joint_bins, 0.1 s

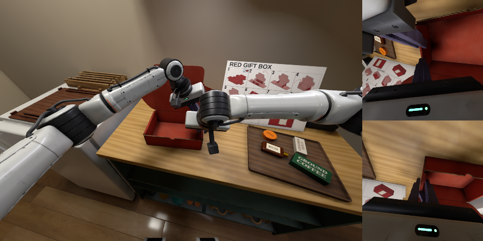R joints 91 28 -93 116 -122 91 -84, 494 -89 77, 52 -7 -85, 12 99 0, 17. L joints 78 8 -68 69 81 -77 52, 553 -90 90, 10 -47 -88, 12 88 -46, 0. Torso joints 284. Base. Head 0 43. Camera 150 0 458, 73 0 -69, 0 -100 0

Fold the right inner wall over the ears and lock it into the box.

123 127 122 125 116 122 130 34 131 128 130 129 129 125 129 0 128 128 128 128 128 128
